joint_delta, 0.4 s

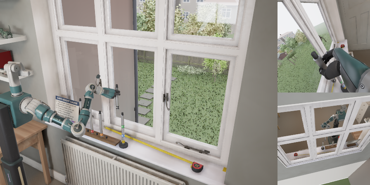R joints 28 60 9 110 20 -86 110, 563 -514 497, 88 0 -48, 0 -100 0, 18, tips 15 32 123, 24 65 125, 6 65 125, -10 43 56, -22 42 51. Torso joints 810. Base. Camera -851 -1555 1233, 79 47 -39, 51 -86 -1

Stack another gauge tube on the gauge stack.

R490514529441523553464485t503528488i498485495m499485494r500500500l500500500 B500500500
